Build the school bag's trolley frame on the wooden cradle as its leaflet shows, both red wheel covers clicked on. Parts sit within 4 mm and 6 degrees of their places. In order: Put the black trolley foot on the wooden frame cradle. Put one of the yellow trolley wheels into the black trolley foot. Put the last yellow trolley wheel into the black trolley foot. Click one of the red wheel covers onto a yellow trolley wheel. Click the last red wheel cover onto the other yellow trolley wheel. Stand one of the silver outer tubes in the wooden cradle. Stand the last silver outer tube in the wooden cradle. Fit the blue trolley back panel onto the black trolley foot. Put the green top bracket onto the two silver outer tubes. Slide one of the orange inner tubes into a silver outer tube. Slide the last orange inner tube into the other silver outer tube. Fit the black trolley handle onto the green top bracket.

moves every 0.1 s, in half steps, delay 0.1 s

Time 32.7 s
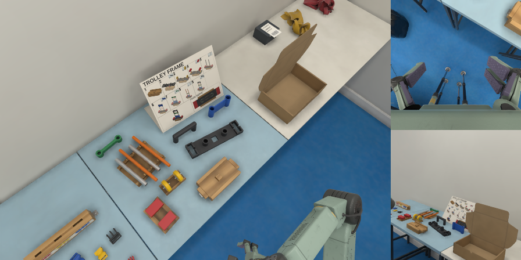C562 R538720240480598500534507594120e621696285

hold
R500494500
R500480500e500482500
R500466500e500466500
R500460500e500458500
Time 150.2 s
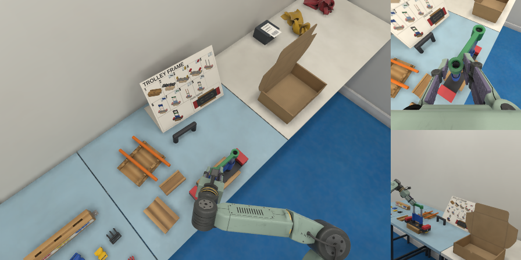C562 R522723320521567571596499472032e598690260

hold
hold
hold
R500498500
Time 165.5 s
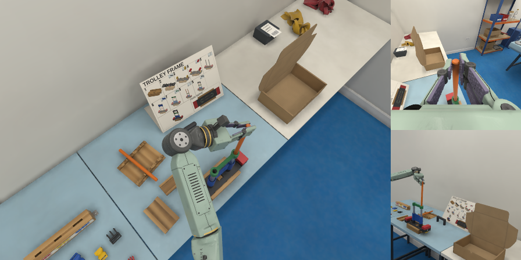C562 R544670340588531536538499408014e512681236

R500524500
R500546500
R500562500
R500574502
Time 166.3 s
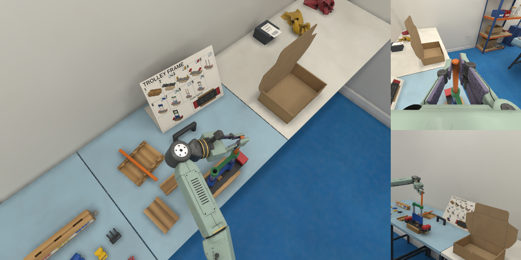C562 R543696340588531536539499408014e524689235

R500574500502500500500
R500570500
R500560500
R500548502
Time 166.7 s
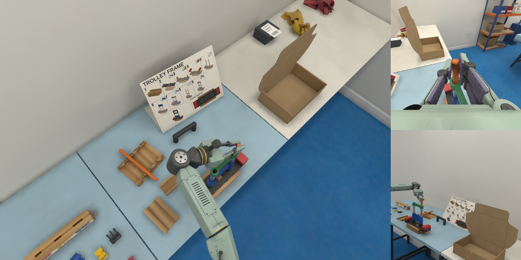C562 R543711340588530537539500408014e528695236

R502532502
R500520500
R500510500
hold
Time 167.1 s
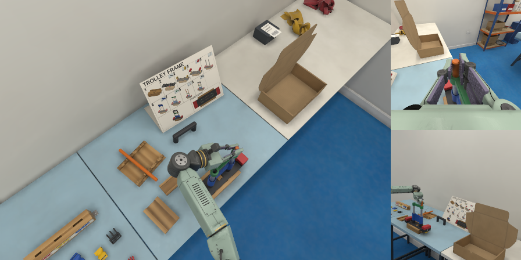C562 R543716340588530537539500408014e528697236

hold
R500502500500500500517
hold
hold
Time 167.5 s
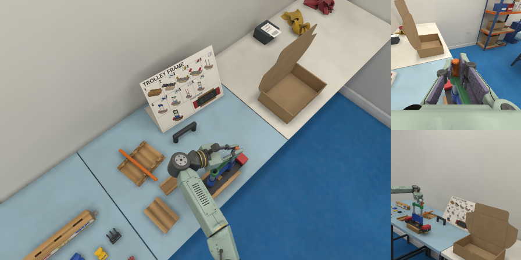C562 R543716340588531537539500408021e528697236

hold
hold
hold
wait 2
R490492497
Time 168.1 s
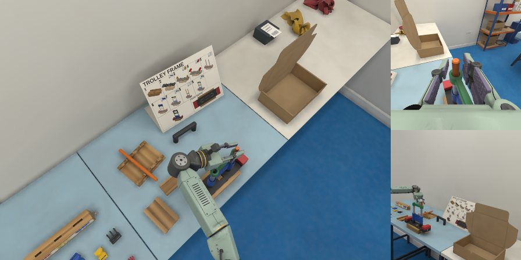C562 R543716340588530537539500408031e528697236

R475480490
R454464480
R435456474502498504500
R421480477518486520500
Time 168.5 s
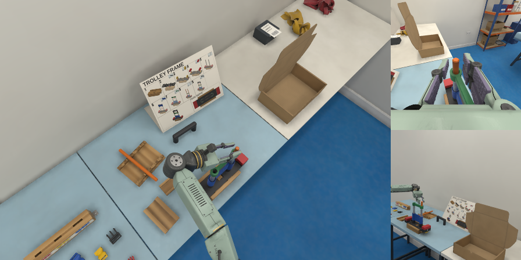C562 R536711338588531537539500408031e526693236

R414512484534474541500
R423534489541472554500
R427544491540476564500
R431550493533480571500
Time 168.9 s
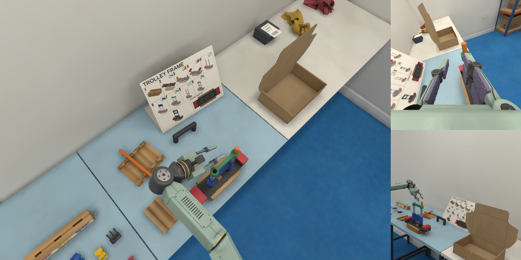C562 R519713334568543560548536420031e539697230

R433554494527482576500
R435556496519488576500
R435560494512490579500
R435562494500494580500
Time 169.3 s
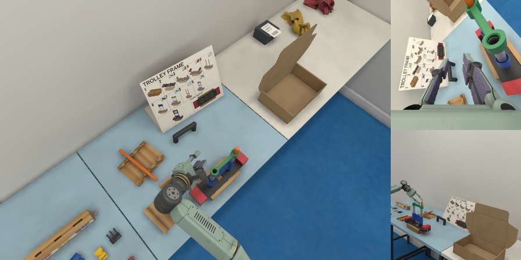C562 R504725333531558575526571434031e549716227

R437564492492500579500
R433568490481504578500
R433568490471508573500
R434570486462514568500
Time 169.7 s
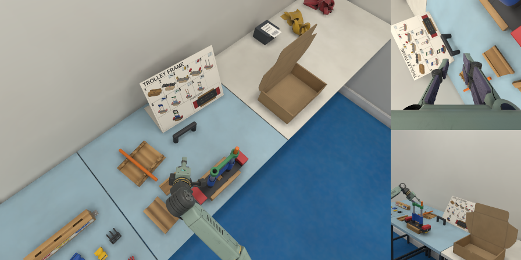C562 R490739331494572569483567428031e547734227

R430574483454518563500
R432574481449522551500
R434572478448524539500
R442562478454522527500
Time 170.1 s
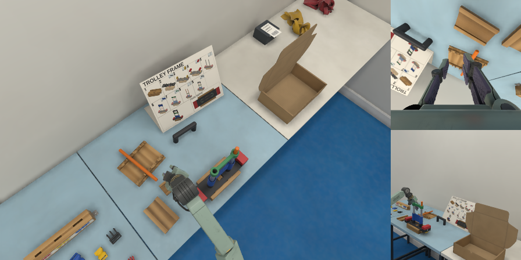C562 R475754327468584544449524417031e537744232

R454548482465516515500
R473528491480510506500
R485516495492506503500
R494506499498502500500
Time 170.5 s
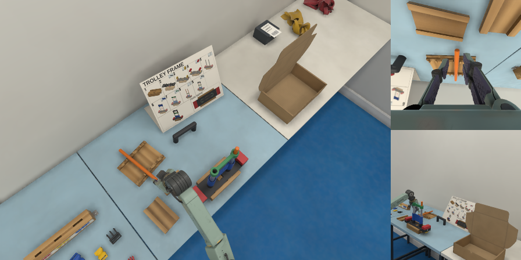C562 R466763324463588529439501421031e532746235

hold
hold
hold
hold
R496512504
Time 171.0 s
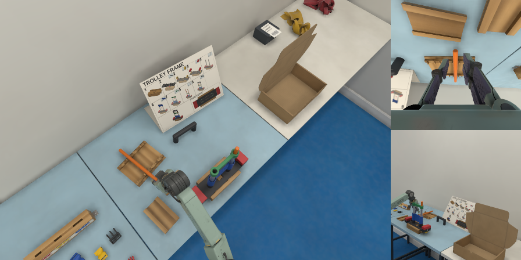C562 R466764324463588529438500421031e532746235

R491526511
R481544516
R478554518
R477552516
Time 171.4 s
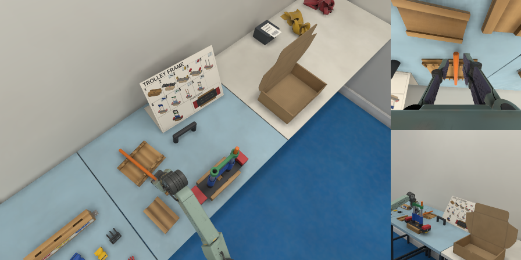C562 R462773327463588529439500421031e528749236

R481544514
R489528509500500500500
R494514505
R498506502
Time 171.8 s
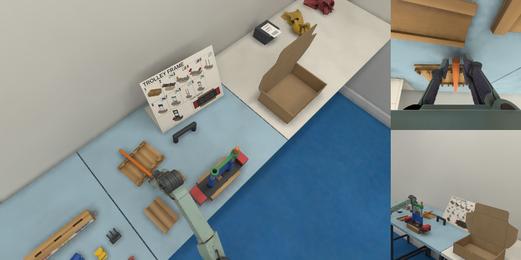C562 R460779329463588529439500421031e525751236

hold
hold
R500500500500500500475
hold
hold
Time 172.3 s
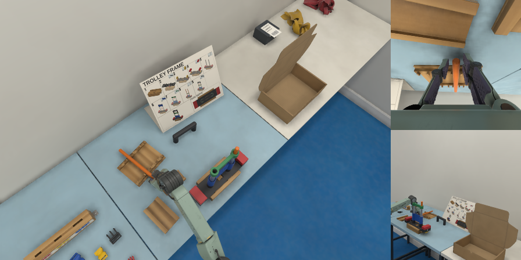C562 R459780329463588529439500421025e525751236

hold
hold
hold
hold
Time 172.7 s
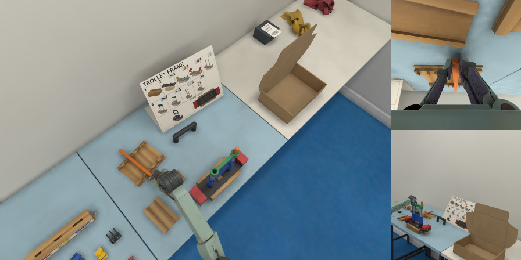C562 R459780329463588529439500421015e525751236

hold
hold
hold
R502478498
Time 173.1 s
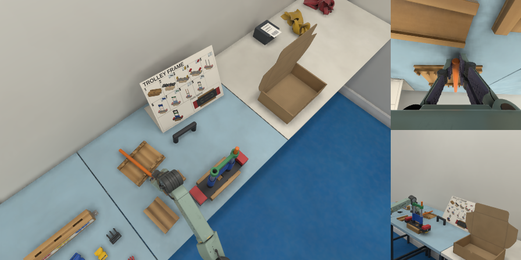C562 R459780329463588529439500421014e525751236

R506452495
R513420491502496502500
R523398484504490502500
R532384479512476503500
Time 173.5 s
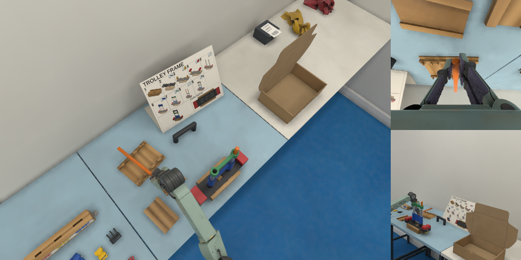C562 R462764327462588529441501419014e528744237

R538386474520460504500
R545388471527448507500
R549390471531442511500
R554394473535438513500
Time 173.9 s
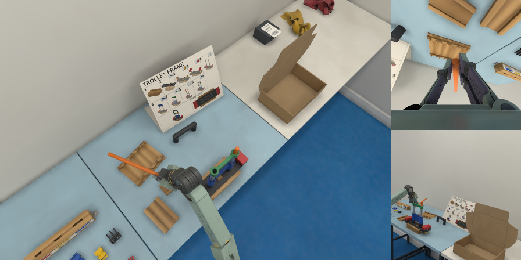C562 R472739321447580529472516405014e537738234

R556396474539438512500
R560398478543438512500
R560400480548442513500
R559404484550448513500
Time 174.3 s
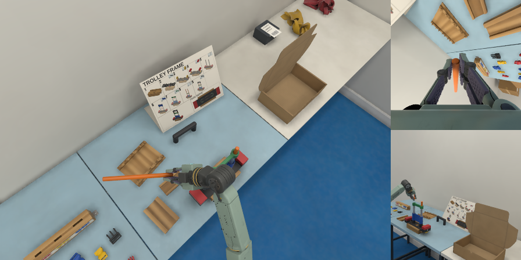C562 R484717316428565524513546412014e543732231

R559406486553450511500
R561402488559454508500
R562402492563460508500
R560404498569470503500
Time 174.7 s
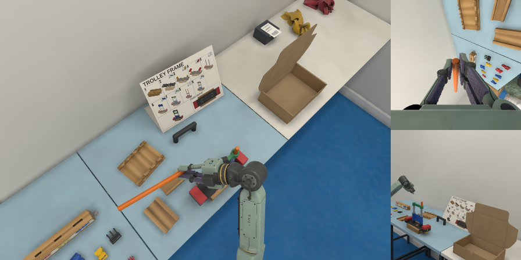C562 R498696313416550522534579448014e544723231

R559406502572482497500
R555410507571496489500
R547418511569508481500
R542424514566518472500e526492475
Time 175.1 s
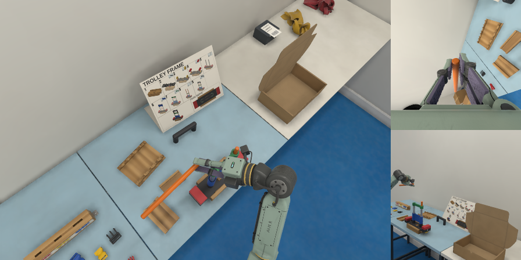C562 R510676314419541541544590497014e548716227

R536434515559528466500e528500475
R530442515548538459500e530490473
R523450514538544456500
R517460512528550453500
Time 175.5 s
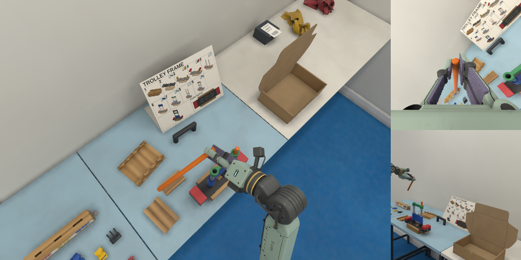C562 R516663318447541574571569512014e554713222

R513468513520554454500
R511472511509556453500
R509478509502558456500
R509486507494562458500
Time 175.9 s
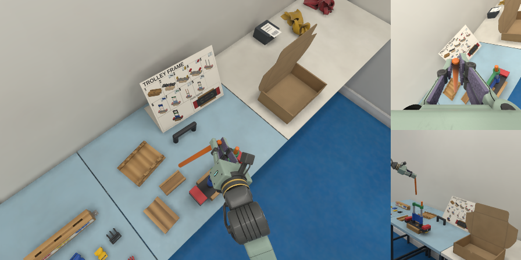C562 R519657320498544590590539483014e555699217

R507496505488562461500
R508502503483562466500e423428532
R508508499481560472500e412456547
R508516495484550477500e424476544
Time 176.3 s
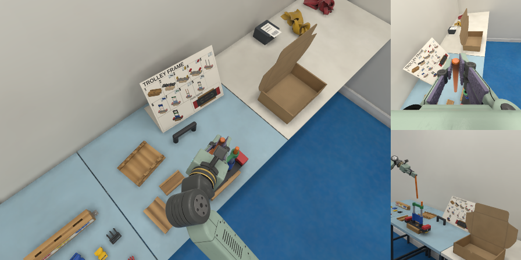C562 R521657321547547574580512441014e540683223

R510520495486538483500e447486529
R508516495489522491500
R504512498494510497500
R500506500498504498500
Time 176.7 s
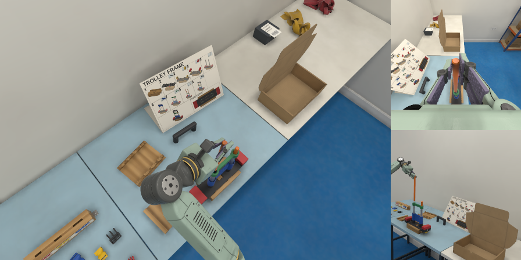C562 R522660320564547560568501427014e533681227

hold
R500500500
hold
hold
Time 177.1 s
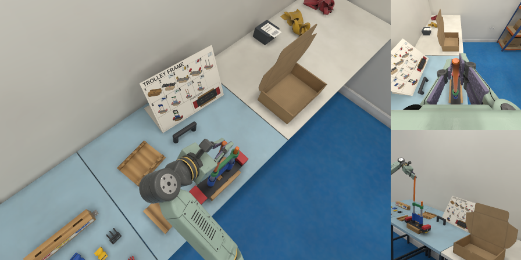C562 R522660320565547560568500426014e532681227

hold
R500502500
R498506500
R498510500
R498512500500500498500
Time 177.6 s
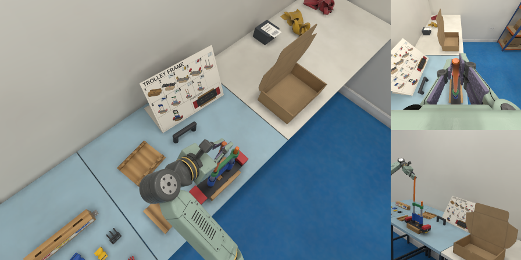C562 R522662320565547560568500426014e533682227

R498512500
R498512500
R500512500
R500512500
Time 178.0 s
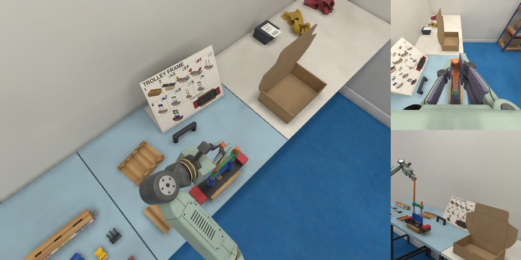C562 R522664320565547560568500426014e534683227

R500510500
R500510500
R500512500
R500512500
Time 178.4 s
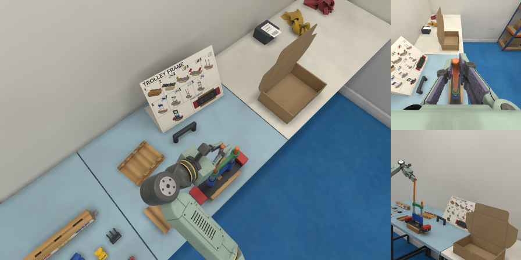C562 R522667320565547560568500426014e535685227

R500512500
R500512498
R502510500
R502504500
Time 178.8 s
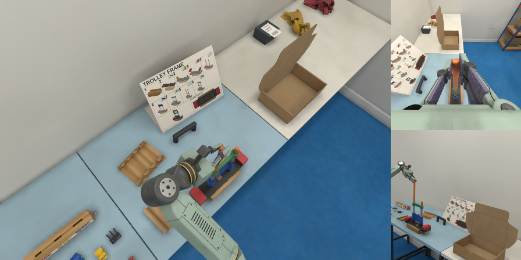C562 R522669320565546560568500426014e536686227

hold
hold
hold
R498510500
R498524500e509502493
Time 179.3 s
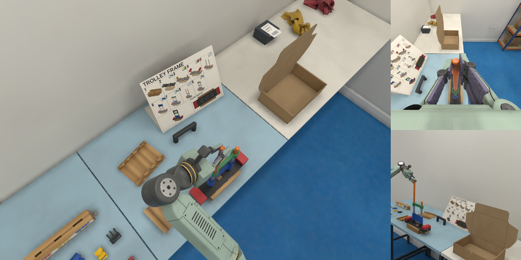C562 R522670320565547560568500426014e536687227

R500546500e519504488
R500562500e524518494
R500572500e524528498
R500578500e523516492
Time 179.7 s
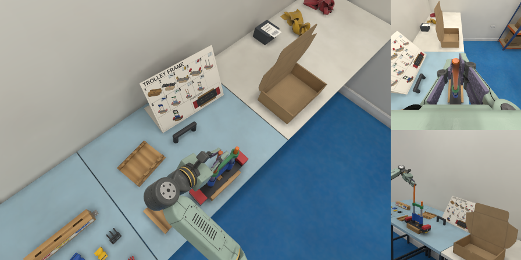C562 R522683320565546560568500426014e541690226

R502576500e521518492
R500574500e517514492
R500578500e517508490
R500574500e514514495
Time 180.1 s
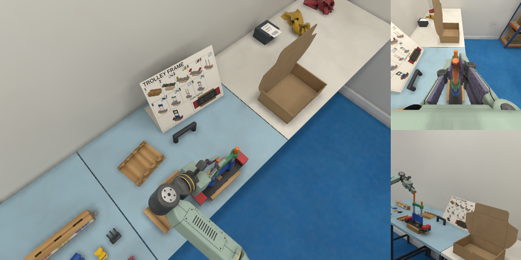C562 R522699320566546560568500426014e546693223

R500570500
R498562500e508516499
R498548500e504494496
R500534500e504494496
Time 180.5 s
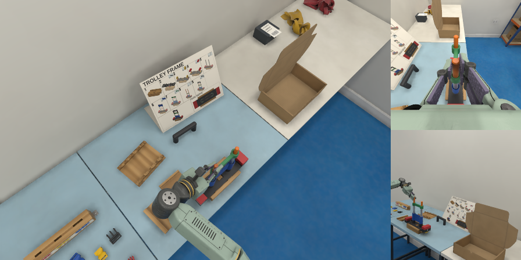C562 R522713320566546560568499426014e548695223

R500520500
R500510500
hold
hold
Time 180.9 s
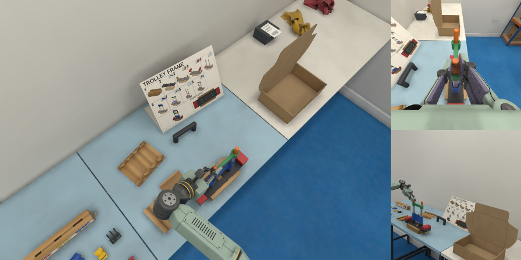C562 R521716320565546560568499426014e548696223

hold
R500500500500500500516
hold
hold
hold
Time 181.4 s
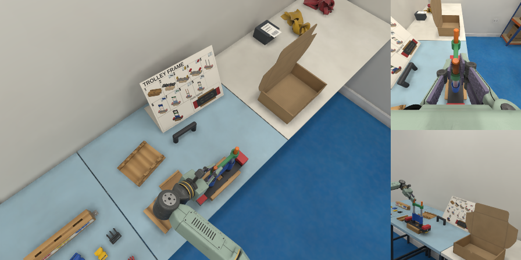C562 R521716320565546560568499426022e548696223

hold
hold
hold
hold
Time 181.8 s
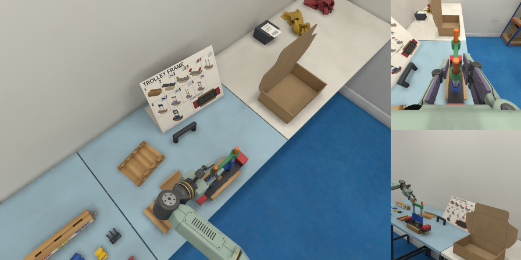C562 R521716320565546560568499426030e548696223

R496490496
R489476489
R478452480
R468442477
